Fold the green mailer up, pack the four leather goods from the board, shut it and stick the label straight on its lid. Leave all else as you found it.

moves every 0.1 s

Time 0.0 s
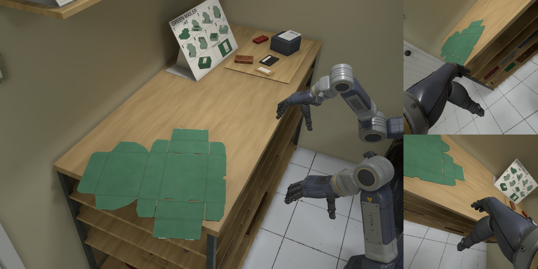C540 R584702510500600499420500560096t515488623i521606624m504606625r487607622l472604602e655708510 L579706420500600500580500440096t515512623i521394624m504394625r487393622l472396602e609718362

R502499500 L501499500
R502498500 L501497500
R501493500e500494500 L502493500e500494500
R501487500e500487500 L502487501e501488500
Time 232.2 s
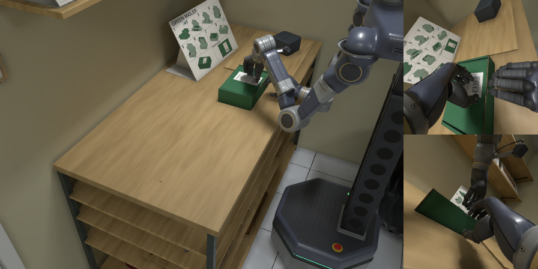C540 R580725601432553551455415529044t515518625i521576625m504577626r488576622l473578609e664717637 L563713607498600501509501400042t515480624i521424626m504422626r488422622l472420609e589713530

R519474508498511498500 L490466461503501500500t500509500
R518475513498513498500 L487472454503501499500l500498500
R517477517498513499500 L485478452503501499500m500499500l500499500
R518479519498513499500 L484484451503501500500
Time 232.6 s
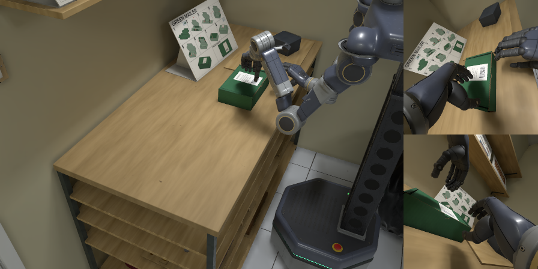C540 R588714607443557560459418539047t515516625i521578625m504578626r488578622l472580609e666719634 L557701589499600506508506400056t515489624i521418625m504418626r488417622l472415609e586712525

R518482522499513498500 L483488449503502500500e494500477
R518484524499513498500 L483492448503502499500e492498468
R518485525498513498500e508501498 L486495456502501499500e493497467
R518487525498513498500e515502494 L491498473e495497478
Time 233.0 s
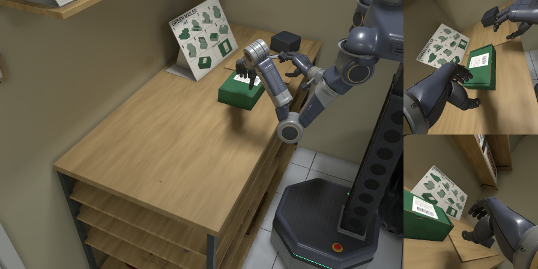C540 R596707617458560568465420549047t515516625i521578625m504578626r488578622l472580609e668719633 L550697569499599511506511401057t515489624i521418625m504417626r488417622l473414609e583711513

R515490521499510499500e516502493 L496499489e497498489
R508495511500505500500 L500500497
hold
hold
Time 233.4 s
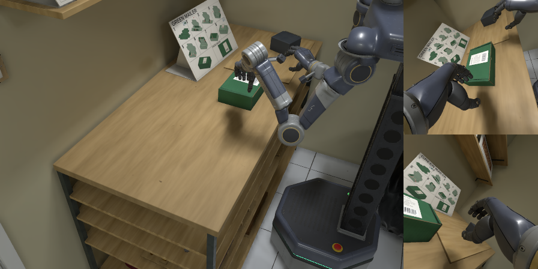C540 R601705623465561571468421553047t515516625i521578625m504578626r488578622l472580609e672719632 L549697566500599510505510401057t515489624i521418625m504417626r488417622l473414609e583711510

hold
L501499500
hold
R502500501
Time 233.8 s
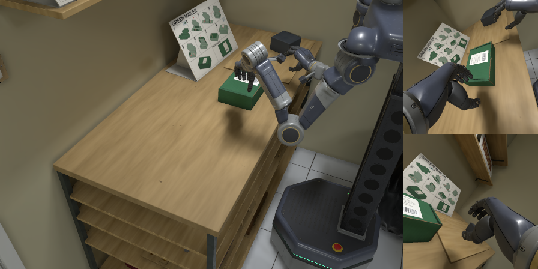C540 R600705623465561571468421553047t515516625i521578625m504578626r488578622l472580609e672719631 L549697566500599510505510401057t515489624i521418625m504417626r488417622l473414609e583711510

hold
hold
hold
hold
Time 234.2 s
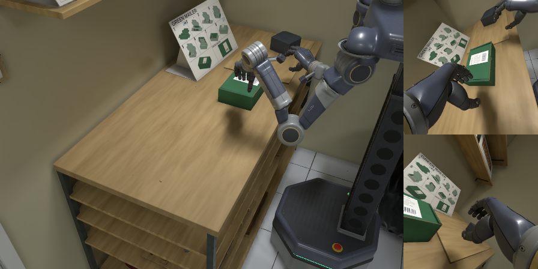C540 R601705623465561571468421553047t515516625i521578625m504578626r488578622l472580609e672719632 L549697566500599510505510401057t515489624i521418625m504417626r488417622l473414609e583711510

hold
hold
hold
hold
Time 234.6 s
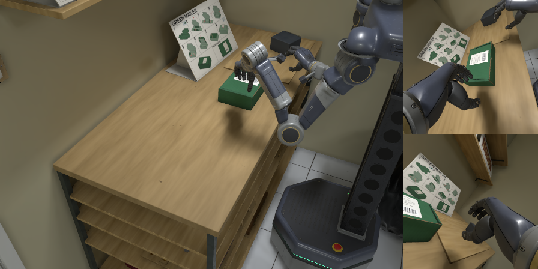C540 R601705623465561571468421553047t515516625i521578625m504578626r488578622l472580609e672719632 L549697566500599510505510401057t515489624i521418625m504417626r488417622l473414609e583711510

done
